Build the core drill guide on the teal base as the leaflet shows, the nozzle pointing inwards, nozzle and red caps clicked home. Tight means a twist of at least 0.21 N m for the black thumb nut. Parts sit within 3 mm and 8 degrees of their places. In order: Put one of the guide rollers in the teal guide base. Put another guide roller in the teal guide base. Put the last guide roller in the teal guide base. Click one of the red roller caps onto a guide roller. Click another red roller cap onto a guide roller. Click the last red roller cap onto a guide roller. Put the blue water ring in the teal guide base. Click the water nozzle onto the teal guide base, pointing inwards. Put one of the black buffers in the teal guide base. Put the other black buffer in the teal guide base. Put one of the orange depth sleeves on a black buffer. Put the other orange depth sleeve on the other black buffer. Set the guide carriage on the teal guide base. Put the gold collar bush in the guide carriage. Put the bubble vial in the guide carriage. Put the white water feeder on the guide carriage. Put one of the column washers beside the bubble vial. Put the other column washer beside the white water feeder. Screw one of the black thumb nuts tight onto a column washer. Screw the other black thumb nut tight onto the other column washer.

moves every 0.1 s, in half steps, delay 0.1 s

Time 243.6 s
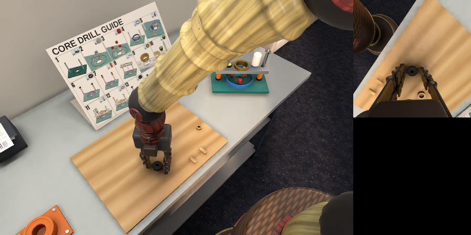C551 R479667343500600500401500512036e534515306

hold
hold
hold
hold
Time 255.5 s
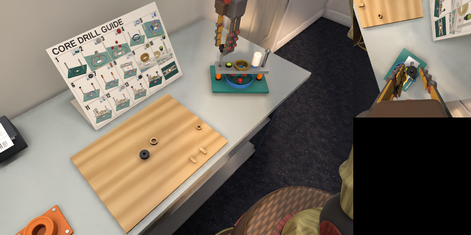C551 R537630441500600500426500568043e559522345

R500496497501382499500
R500496497500390500500
R500496494500430500500
R500496497500472500500
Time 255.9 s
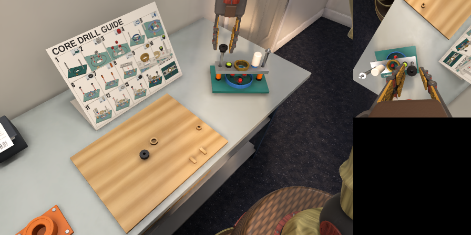C551 R537630441500600500400500501043e559522345

hold
R500496497500500500478
hold
hold
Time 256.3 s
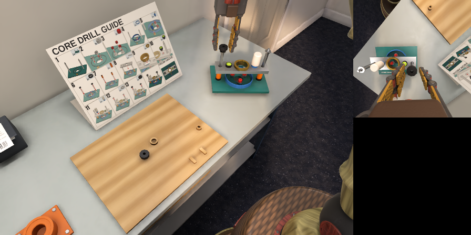C551 R537630441500600500400500500041e559522345

hold
hold
hold
hold
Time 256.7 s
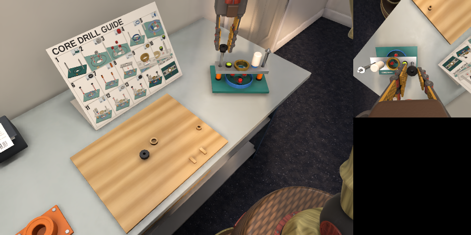C551 R537630441500600500400500500031e559522345

hold
R499496499501508501500
R499496499501546501500
R499496499500590500500
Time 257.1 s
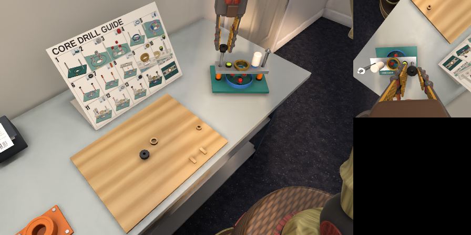C551 R537630441500600500401500513031e559522345

R499496499500612500500
R500496497501618501500
R500496497503618500500
R500496497501618499500
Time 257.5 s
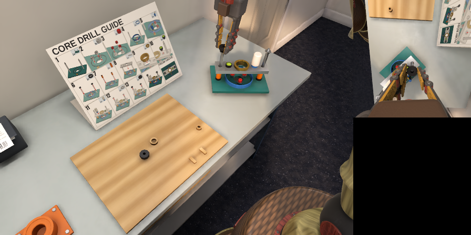C551 R537630441500600500441500581030e559522344

R500496497500616500500
R500496497501616501500
R500496497501618501500
R500496497500618500500
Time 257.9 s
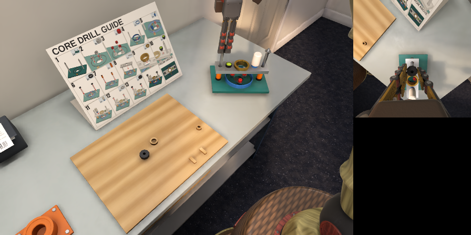C551 R537630441500600500520500598030e559522344

R500496497500616500500
R500496497501616501500
R500496497501618501500
R500496497500618500500
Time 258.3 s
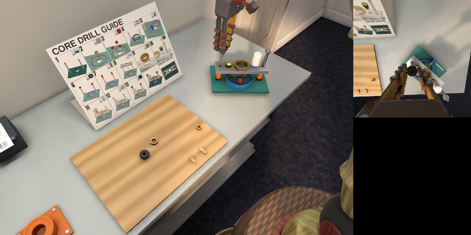C551 R537630441500600500586500551030e559522344

R498496496500616500500
R498496496501616499500
R498496496500616500500
R500496497500616500500
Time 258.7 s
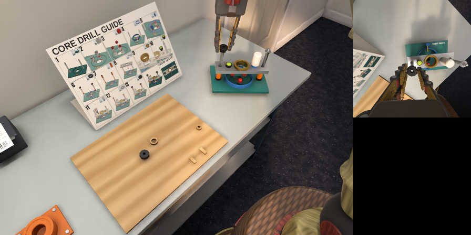C551 R537630441500600500592500461030e559522344

R500496497500618500500
R500496497500618500500
R499496499500616500500
R497496497500616500500
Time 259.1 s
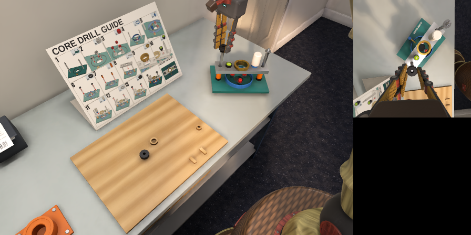C551 R537630441500600500533500406030e559522345

R497496497500618500500
R499496499500618500500
R499494499500616500500
R499494499500616500500
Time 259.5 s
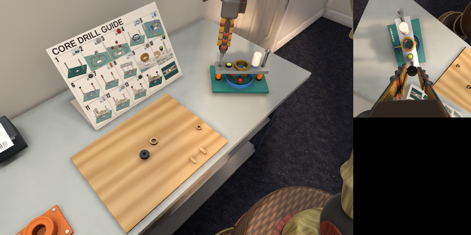C551 R537630441500600500462500408030e559522345

R499494499500616500500
R499494499500610500500
R499494499500572500500
Re496492510
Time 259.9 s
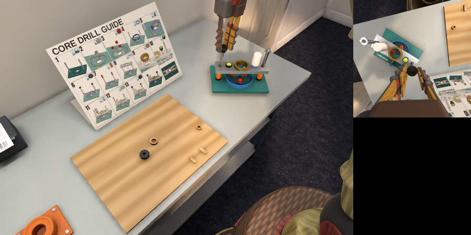C551 R537630441500600500410500457030e559522345

Re497492509
hold
hold
R499494499501500499513
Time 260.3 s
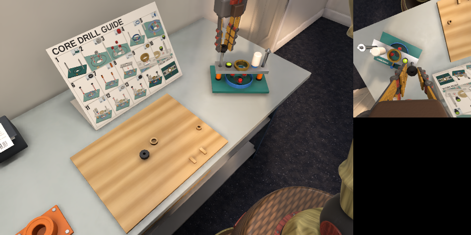C551 R537630441500600500410500457030e559522345

hold
hold
R500494497501498501500
hold
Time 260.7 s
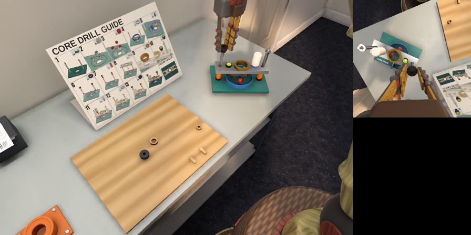C551 R537630441500600500410500457034e559522345

hold
hold
R500496497
R498496496500492500500
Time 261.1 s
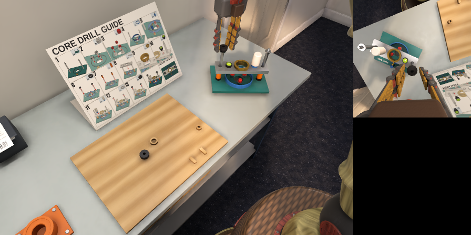C551 R537630441500600500410500457044e559521345

R498496496500454500500
R500496497500412500500
R500496497500388500500
R500498497500384500500
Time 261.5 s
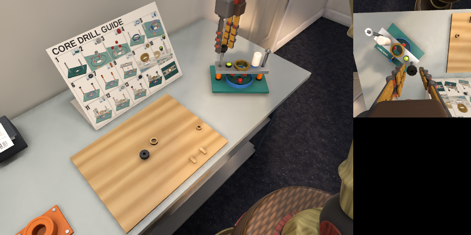C551 R537630441500600500443500418044e559522345

R500498497500384500500
R500496497500384500500
R500494497500382500500
R501496496500382500500
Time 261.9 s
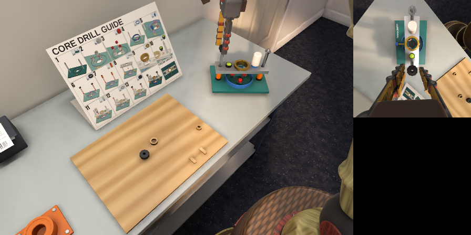C551 R537630441500600500533500405044e559522345

R501496496500384500500
R500496497500384500500
R500496497500384500500
R500496497500384500500
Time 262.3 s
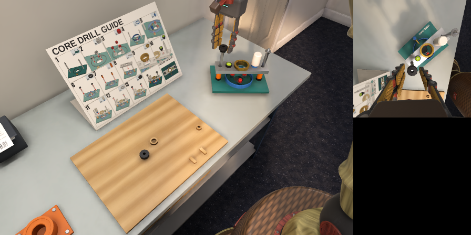C551 R537630441500600500587500451044e559522345

R500496497500384500500
R500496497500382500500
R500496497500382500500
R500496497500384500500
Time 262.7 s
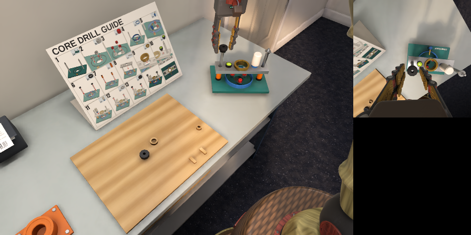C551 R537630441500600500595500532044e559522345

R500496497500384500500
R500496497500384500500
R500496497500384500500
R500496497500384500500
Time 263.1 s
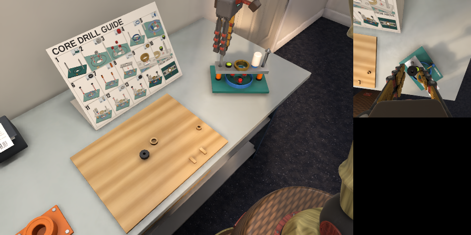C551 R537630441500600500541500591044e559522345

R500496497500384500500
R500496497501384501500
R500496497501384501500
R500496497500382500500
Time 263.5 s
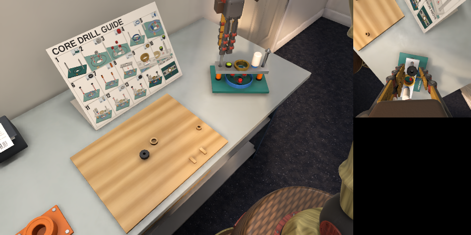C551 R537630441500600500460500592044e559522344

R500496497500382500500
R500498497500384500500
R500496497500384500500
R500496497500392500500
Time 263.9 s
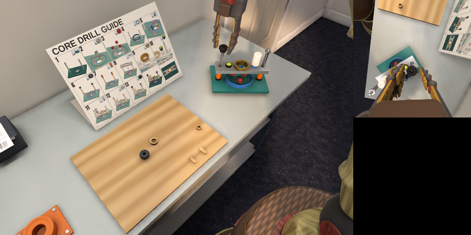C551 R537630441500600500405500532044e559522345

R500496497500430500500
R500496497501472501500
hold
R501496496501500499477
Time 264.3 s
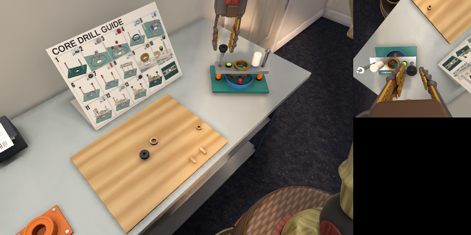C551 R537630441499600500400499501044e559522345

hold
R500498497500500500500
hold
R500496497
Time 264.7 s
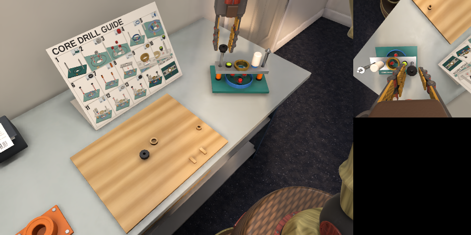C551 R537630441500600500400500501031e559522345

hold
Re496500513
hold
R498494496500508500500
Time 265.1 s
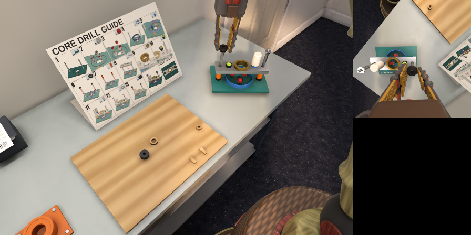C551 R537630441500600500400500501030e559521345

R498494496500546500500
R500494497500590500500
R498494496500612500500
R498494496500618500500
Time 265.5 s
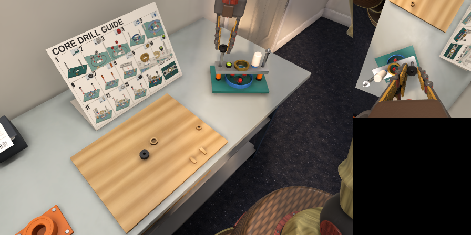C551 R537630441500600500413500550030e559521345

R498494496500618500500
R498494496500618500500
R498494496500616500500
R497494497500616500500
